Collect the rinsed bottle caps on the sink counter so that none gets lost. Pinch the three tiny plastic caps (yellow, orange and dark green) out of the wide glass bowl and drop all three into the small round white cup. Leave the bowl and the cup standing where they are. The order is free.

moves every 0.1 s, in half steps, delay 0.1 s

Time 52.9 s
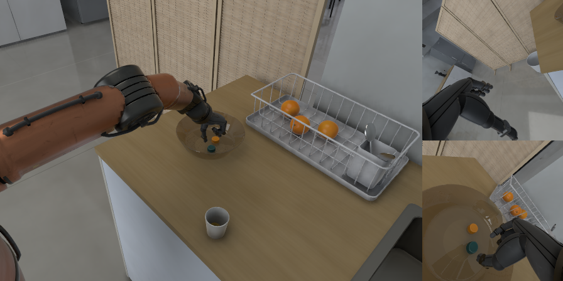C541 R508670452500600500584500555025t513513604i512566605m505537563r492534555e467585373 L368615418499600500499500400081t513510603i518411604m503411605r489410602e331515350

hold
R500502500
R499516503
R496530506
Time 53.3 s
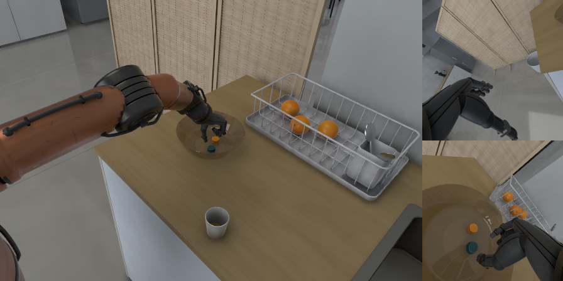C541 R508671452500600500584500555025t513513604i512566605m505537563r492534555e467585373 L368615418499600500499500400081t513510603i518411604m503411605r489410602e331515350

R496544506
R498548505
R499540503
R498526501
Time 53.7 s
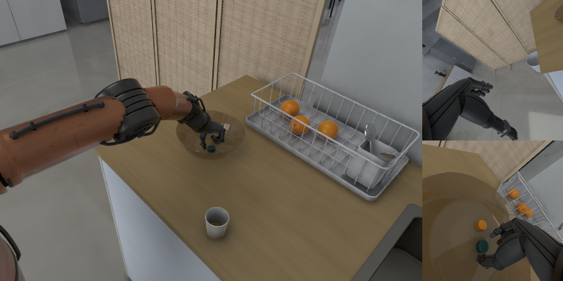C541 R508680453500600500584500555025t513513604i512566605m505537563r492534555e465593375 L368615418499600500499500400081t513510603i518411604m503411605r489410602e331515350

R499512498
hold
Rt500500501
hold
R500502500t499506500i500494500
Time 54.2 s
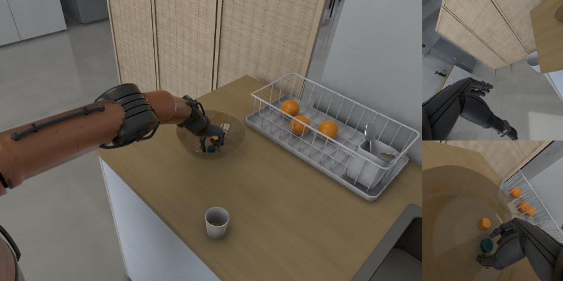C541 R508682453500600500584500555025t513513604i512566605m505537563r492534555e464596376 L368615418499600500499500400081t513510603i518411604m503411605r489410602e331515350

Rt500503500i501496501
Rt500510498i501492499m500500498r500500499
Rt501516497i502486497m500500497r500500497
R500500500t501518496i502483496
